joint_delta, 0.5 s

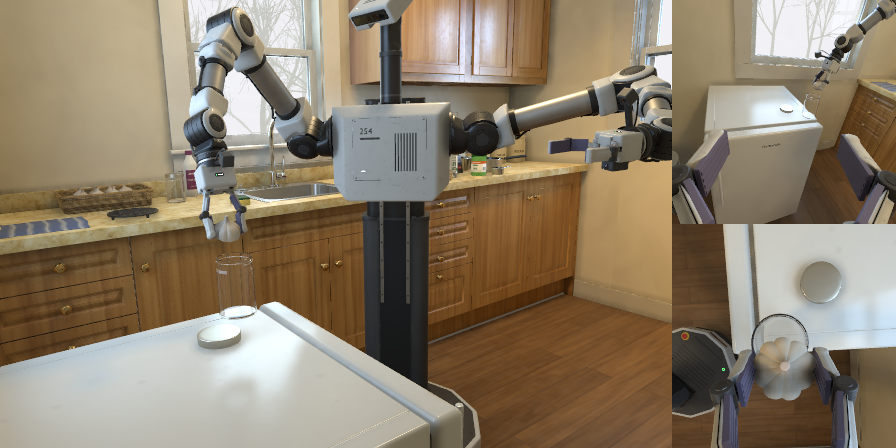R joints 142 18 105 11 -24 114, 593 -291 1027, 27 26 -93, 69 -72 0, 53. L joints 162 72 104 25 -54 71, 516 366 1167, 39 -92 -7, -91 -40 10, 96. Torso joints 683. Camera 1520 119 1234, -96 -19 -20, -19 98 -3

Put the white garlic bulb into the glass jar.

R460470492586524435496 L502501502499502501500
